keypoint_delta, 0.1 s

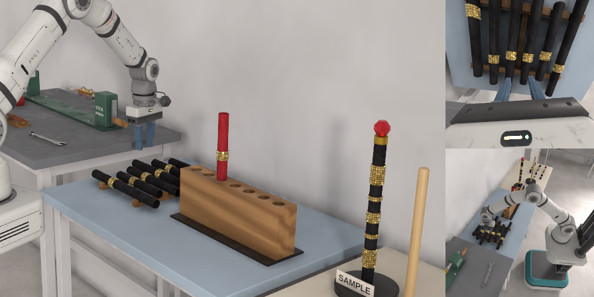R -213 605 2008, 0 100 -1, -59 -1 -81, 37. Camera 720, 1 29 96, 100 -3 0

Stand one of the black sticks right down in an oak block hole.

R519521506506500497493501508
